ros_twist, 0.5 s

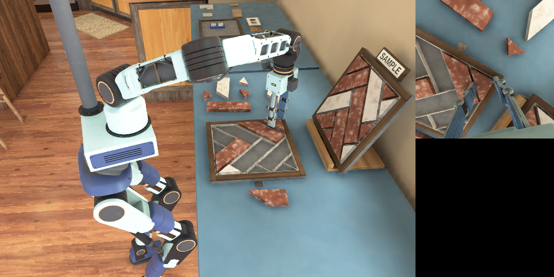R 530 -107 915, -1 0 -100, 88 47 0, 49. Base. Camera 2 -933 1609, 24 74 -63, 94 -33 -3

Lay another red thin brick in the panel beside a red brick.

twist: {linear: {x: 0.000, y: 0.000, z: -0.008}, angular: {x: 0.00, y: 0.00, z: 0.00}}
gripper: {position: 0.038}
cmd_vel: {linear: {x: 0.000, y: 0.000}, angular: {z: 0.000}}
